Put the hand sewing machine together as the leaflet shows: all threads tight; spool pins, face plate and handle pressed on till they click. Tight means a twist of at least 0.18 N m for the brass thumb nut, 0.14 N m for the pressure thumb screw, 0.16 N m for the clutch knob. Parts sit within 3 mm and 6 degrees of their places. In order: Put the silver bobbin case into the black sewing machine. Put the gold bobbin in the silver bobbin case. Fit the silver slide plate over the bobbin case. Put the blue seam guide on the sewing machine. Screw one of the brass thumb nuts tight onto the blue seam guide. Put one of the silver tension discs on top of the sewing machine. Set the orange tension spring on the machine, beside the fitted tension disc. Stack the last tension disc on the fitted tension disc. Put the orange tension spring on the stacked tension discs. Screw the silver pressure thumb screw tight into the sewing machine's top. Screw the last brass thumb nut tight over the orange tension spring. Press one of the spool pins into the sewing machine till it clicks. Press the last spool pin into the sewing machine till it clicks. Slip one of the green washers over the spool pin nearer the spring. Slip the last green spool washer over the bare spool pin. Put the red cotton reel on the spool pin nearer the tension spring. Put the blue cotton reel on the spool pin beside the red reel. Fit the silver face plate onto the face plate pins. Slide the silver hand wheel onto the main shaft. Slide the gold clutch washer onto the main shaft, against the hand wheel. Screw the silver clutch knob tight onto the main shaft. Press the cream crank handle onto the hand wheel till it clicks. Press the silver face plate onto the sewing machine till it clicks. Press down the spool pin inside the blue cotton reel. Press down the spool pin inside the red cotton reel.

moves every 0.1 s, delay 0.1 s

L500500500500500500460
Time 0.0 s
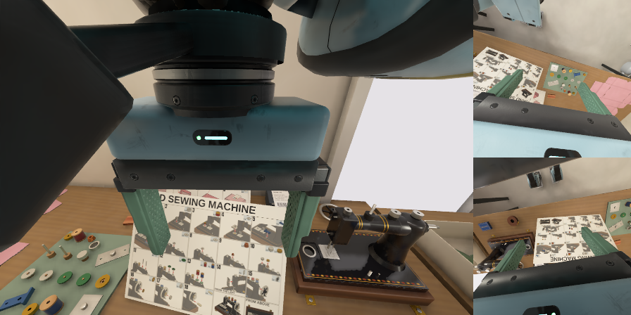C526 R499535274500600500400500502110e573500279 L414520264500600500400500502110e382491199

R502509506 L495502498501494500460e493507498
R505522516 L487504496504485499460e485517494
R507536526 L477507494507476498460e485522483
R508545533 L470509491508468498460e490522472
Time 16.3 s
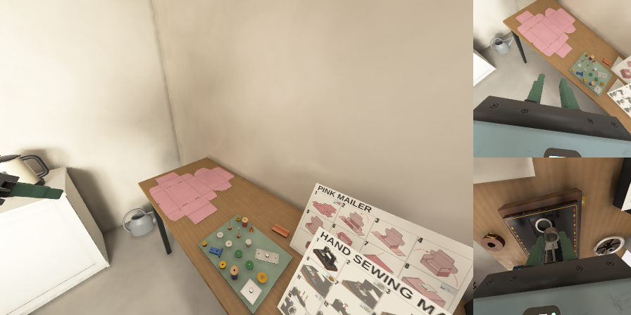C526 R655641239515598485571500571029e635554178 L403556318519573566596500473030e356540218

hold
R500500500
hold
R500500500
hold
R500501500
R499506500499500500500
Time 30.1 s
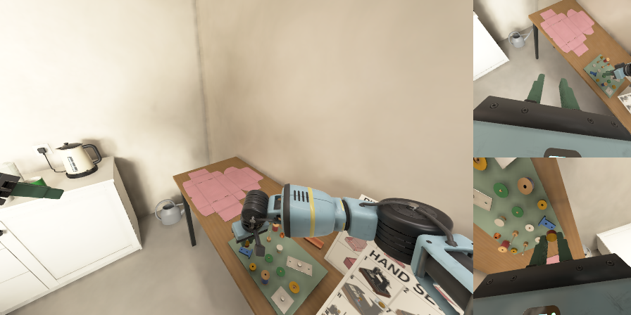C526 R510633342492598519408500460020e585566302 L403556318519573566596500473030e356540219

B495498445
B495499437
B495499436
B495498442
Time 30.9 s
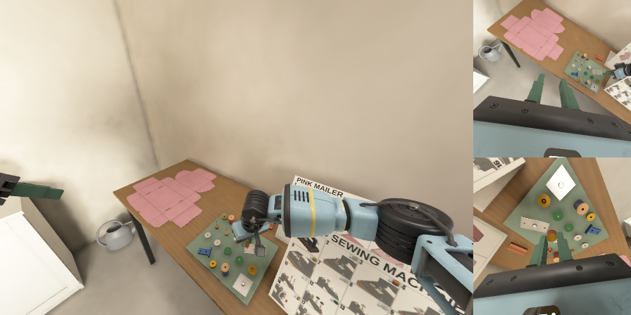C526 R510633342491598519408500460020e585566302 L403556318519573566596500473030e355540219

hold
hold
hold
R507489493499504500500
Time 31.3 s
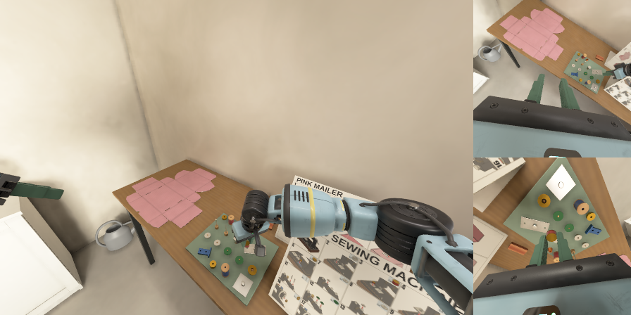C526 R510633342492598519408500460020e585566302 L403556318519573566596500473030e356540219

R514476485498509501500
R522465479497513501500
R530460474496516501500
R535457473496518502500
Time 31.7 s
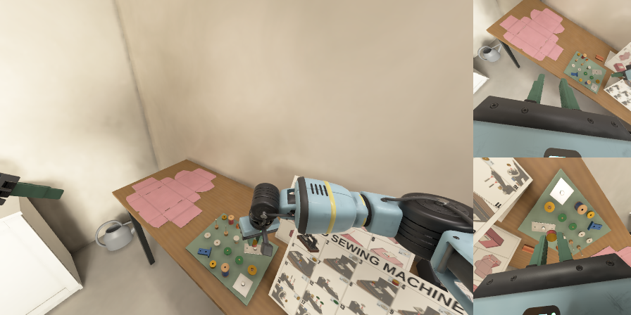C526 R520619334493598517402497478020e596559299 L403556318519573566596500473030e356540219

R538458474495519502500
R541460475495520501500
R544461477495521501500
R547463478494522501500
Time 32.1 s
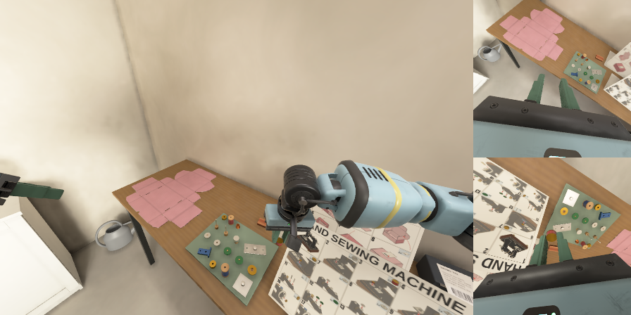C526 R538601323495599513401494508020e613550290 L403556318519573566596499473030e356540219

R549465479494523501500
R551469481494524500500e535485466
R554472483494525500500e533487463
R557476485495526499500e532493460
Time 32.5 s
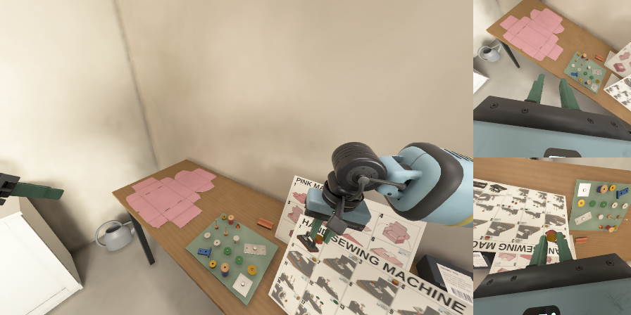C526 R560587314497600506410495543020e629544274 L403556318519573566596500473030e356540218

R559479486495527499500e527496460
R560484488495528498500
R562489489496528498500
R563494491496528497500
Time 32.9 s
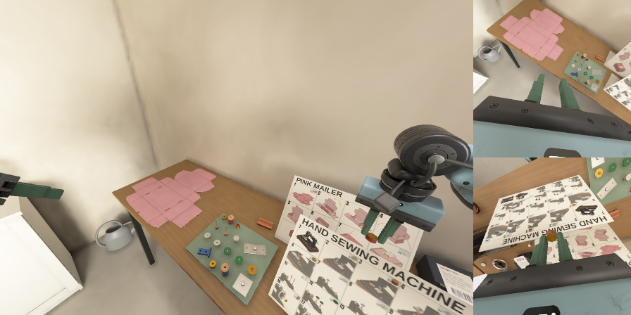C526 R586580308500600500436500577020e640545256 L403556318519573566596500473030e356540219

R563498492497528496500
R562505493497527496500
R562511494498526496500
R561516493499526495500
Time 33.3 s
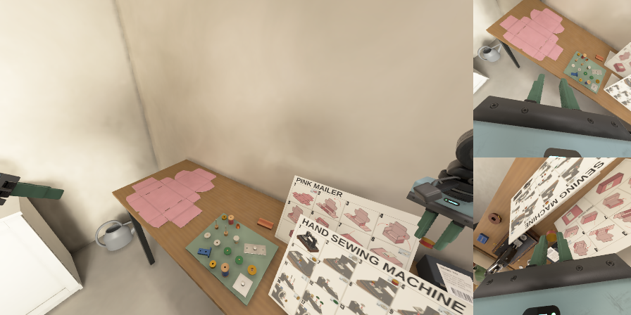C526 R614581305504600495473506596020e645548242 L403556318519573566596500473030e356540219

R559521493499525495500
R557527492499523495500
R554533490500522494500
R548538488501521494500
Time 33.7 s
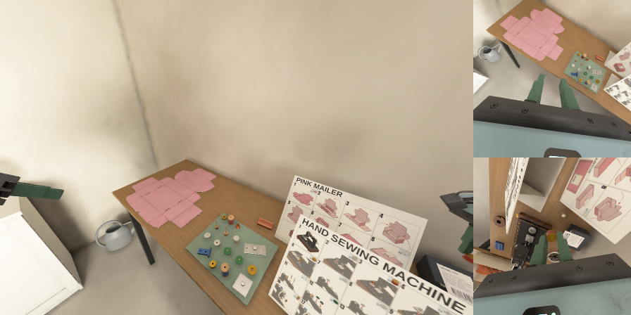C526 R636590301508599491505508600020e647551233 L403556318519573566596500473030e356540219

R544542485501519495500
R538545481501517496500
R532547477501516496500
R524549472501514496500e500505477 Le500500500
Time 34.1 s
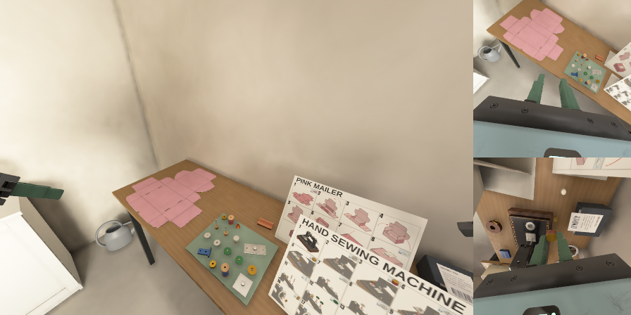C526 R654610294512599489534506594020e648553224 L403556318519573566596500473030e356540219

R517550467501513496500
R508548463501512497500
R501544461501510497500
R497537463501508498500
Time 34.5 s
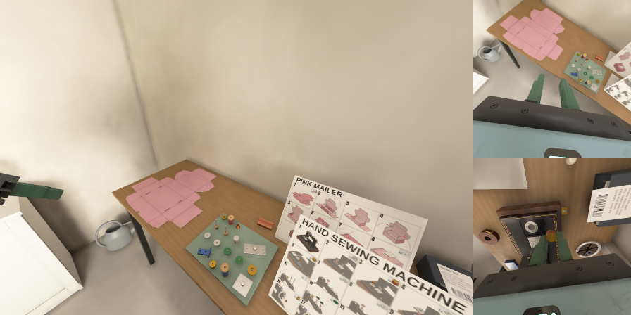C526 R660631278515598488552503585020e647554213 L403556318519573566596500473030e356540218

R494529468501507499500
R493522475500505499500e498500487
R494516483500503499500e498503490
R497508492e499501495
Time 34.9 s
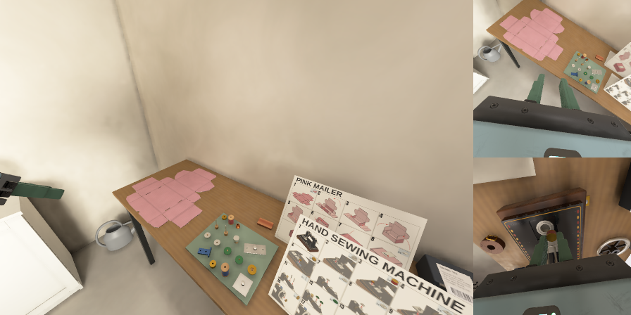C526 R658644266517598487560500580020e646553205 L403556319519573566596500473030e356540219

R499503496500501500500
hold
R499501499
hold
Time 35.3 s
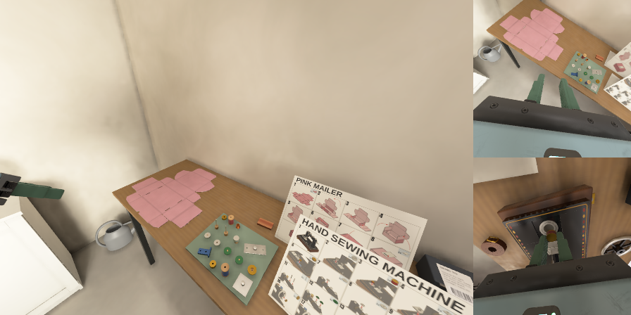C526 R658645264516598487561500579020e646553204 L403556319519573566596500473030e356540219

hold
R499507499499500500500
R497513498
R497511498
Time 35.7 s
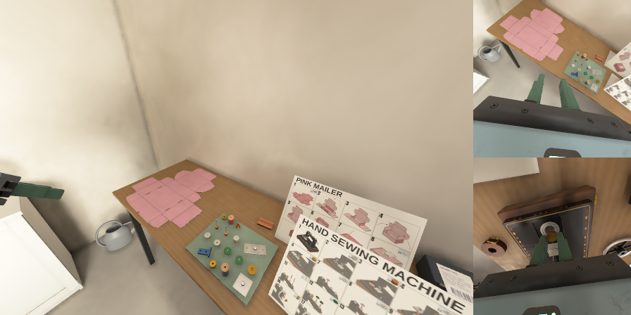C526 R657648264516598486561501579020e646554206 L403556319519573566596500473030e356540219

hold
R500501500
hold
hold
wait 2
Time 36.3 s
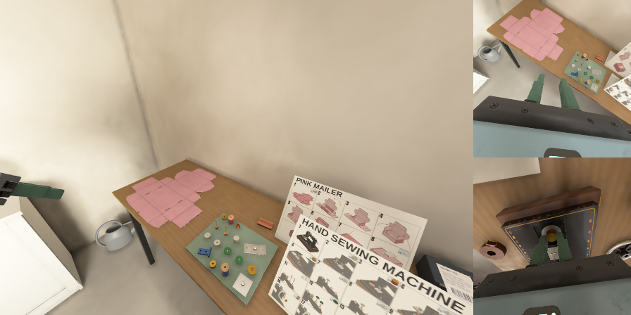C526 R657649264516598486561501579020e646554206 L403556319519573566596500473030e356540219

R501503500
R501505500
hold
hold
hold
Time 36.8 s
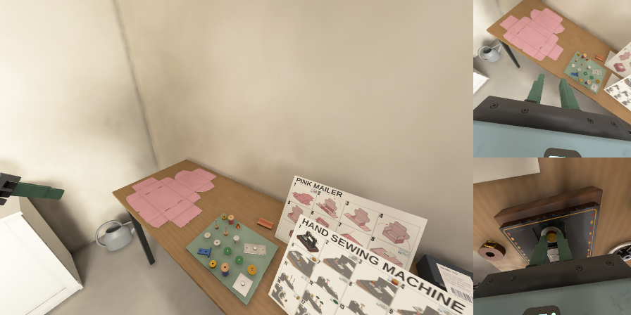C526 R657650264516598486561501579020e646554207 L403556319519573566596500473030e356540219

R500500500500500499510
R500500500500500499504
R500500500500500500500
hold
R501495502
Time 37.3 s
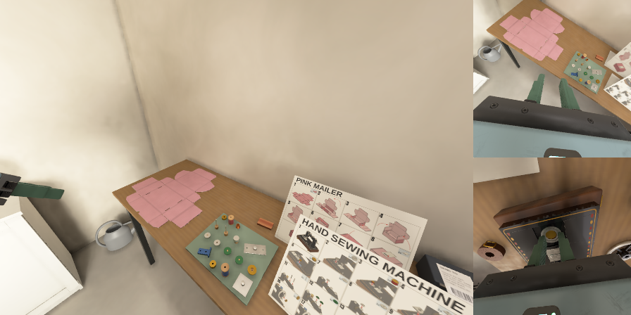C526 R657650264517598486561500579024e646554207 L403556319519573566596500473030e356540219

R503487505
R506481510
R508479516
R509476523500500500503
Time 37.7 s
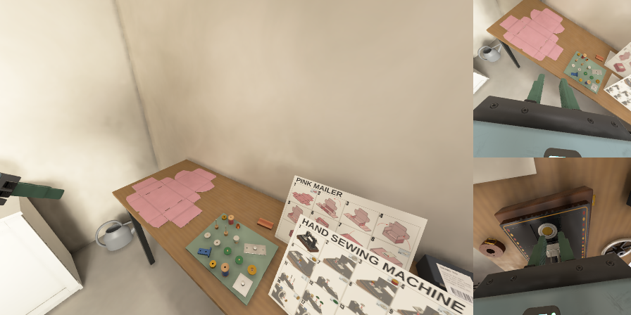C526 R659644267517598487561500579024e646553207 L403556319519573566596500473030e356540219

R509471528
R504464532501499499500
R497458536
R490454537501500499500
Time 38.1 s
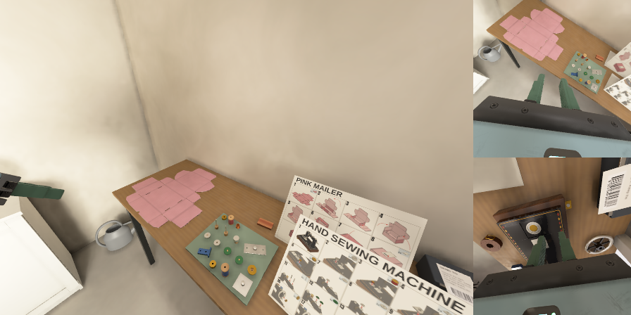C526 R661630280518598488560499580027e647553214 L403556319519573566596500473030e356540219

R483454535501500499500
R476455533501500498500
R470456530501499498500
R465458527502499498500
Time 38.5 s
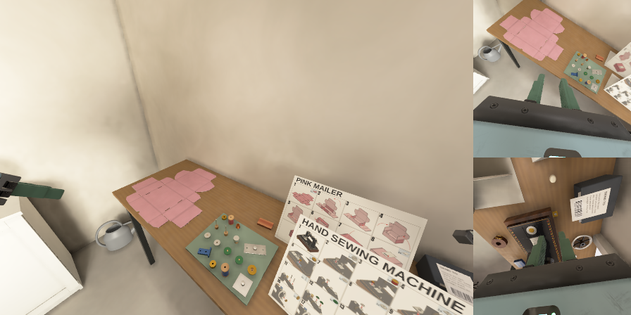C526 R653609295520597489560496580027e647553225 L403556319519573566596500473030e356540219

R461461524502500498500
R456463522502500498500
R453466521e494490535
R451469519501500499500
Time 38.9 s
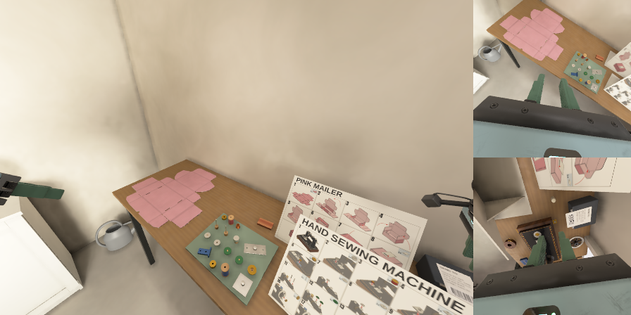C526 R634592305523597493559492580027e646550239 L403556319519573566596500473030e356540219

R448472516501500499500
R446476514501499499500
R444480513e483481538
R442484512e479470536
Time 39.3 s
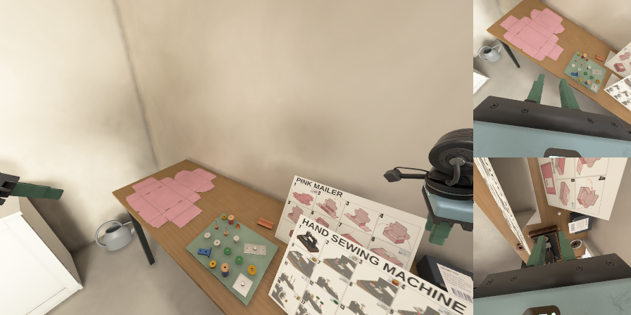C526 R611580312525597494558490581027e640544256 L403556318519573566596500473030e356540219

R441488510501500500500e475463533
R440492509e471461531
R440497508e466467533
R440501507e464478534
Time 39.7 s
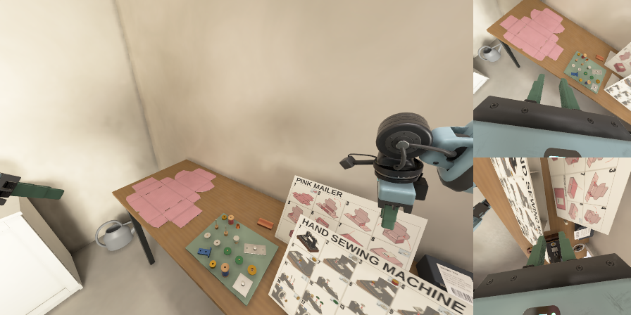C526 R585575317525597495558489581027e627527271 L403556318519573566596500473030e356540219

R440507505499499501500e463490535
R440512505e461495534
R441519504499500502500e460500532
R444525503498500502500e460506530
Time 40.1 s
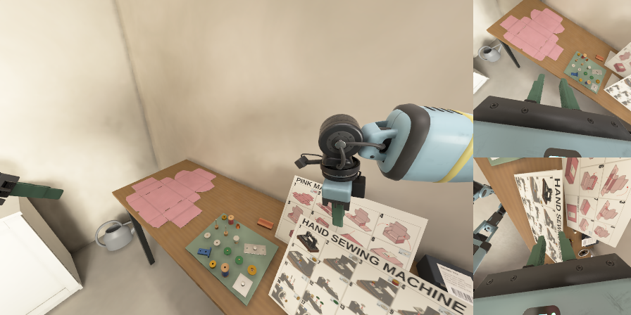C526 R558579319525597494558490581027e609525286 L403556318519573566596500473030e356540219

R446530503498499502500e460510528
R449535503499499502500
R453540502499499502500
R458543501499499503500
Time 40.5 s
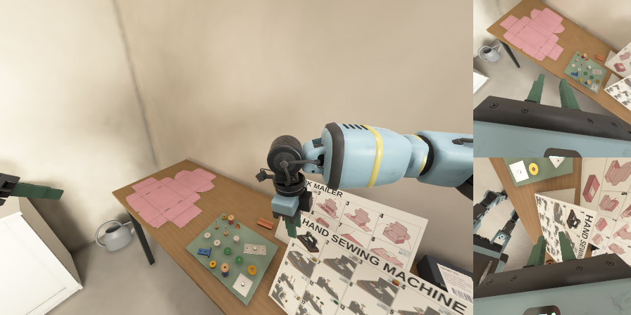C526 R535593320522597492557494582027e591531298 L403556318519573566596500473030e356540218

R462548501499500503500
R467552502499500502500
R471554502499499502500
R476555502499499502500
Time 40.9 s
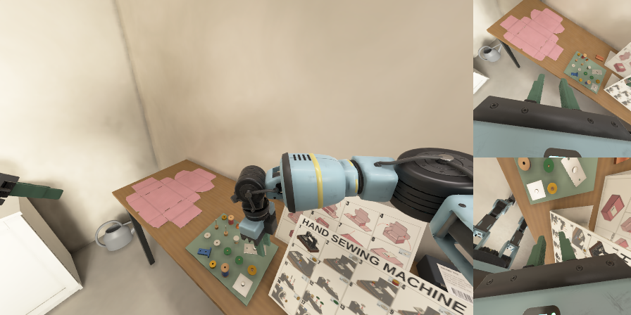C526 R518615321519598489557498582027e577545304 L403556318519573566596500473030e356540218

R480558501
R484559501500499501500
R489557502
R494549502500499501500
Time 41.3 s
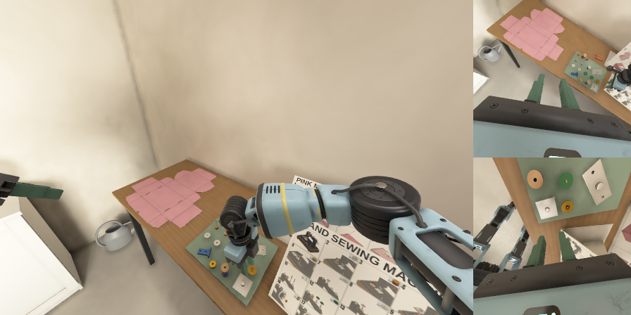C526 R509640321518598488556500583027e567561305 L403556318519573566596500473030e356540218

R497536501
R500521501
hold
R500501500
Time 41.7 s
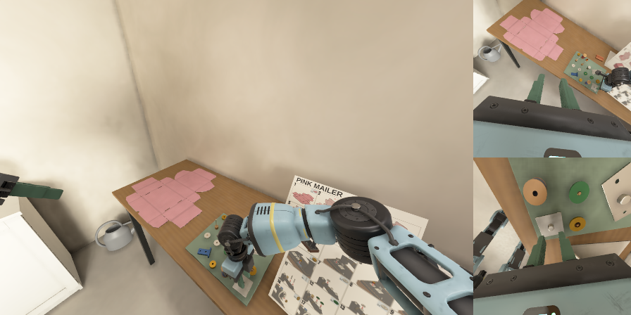C526 R508654322518598488556500583027e564568304 L403556318519573566596500473030e356540218

hold
R500500500
R500503500
R499510500
R499514500
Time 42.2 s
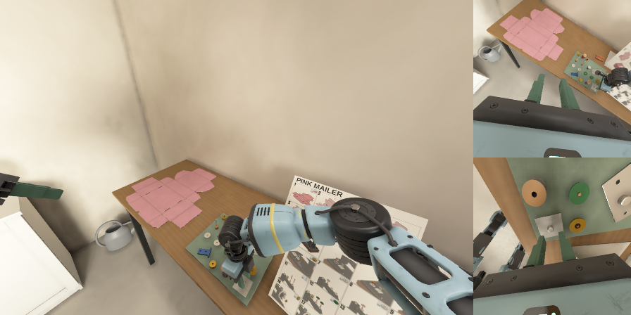C526 R508655322517598488556500583027e564569304 L403556318519573566596500473030e356540218

R499512500
R500509501
R500506500501500501500
hold
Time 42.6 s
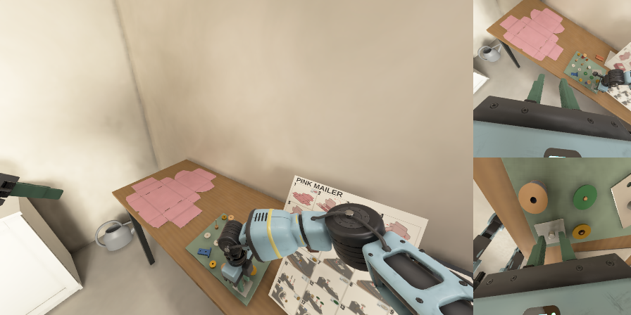C526 R508660322517598488556500583027e562571303 L403556318519573566596500473030e356540218

hold
R500500501
R500500501500500500482
hold
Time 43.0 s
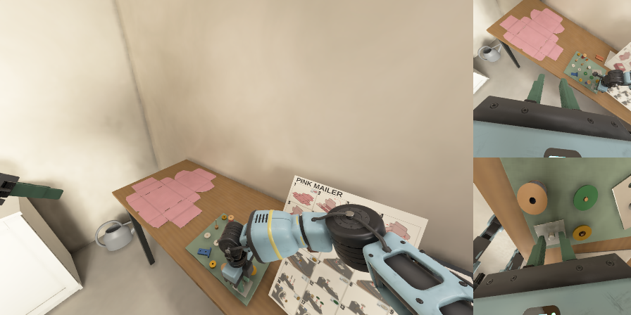C526 R508661322517598489556500583027e563572303 L403556318519573566596500473030e356540218

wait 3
R500500500500500500496
hold
hold
R501490499
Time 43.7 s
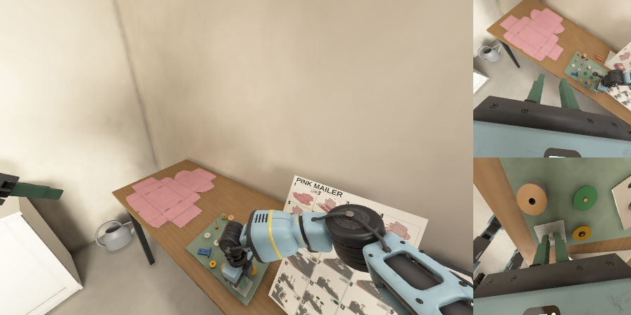C526 R508661322517598489556500583012e563572303 L403556318519573566596500473030e356540218

R503478498
R509465495500501500500
R516456490499501499500
R523450487
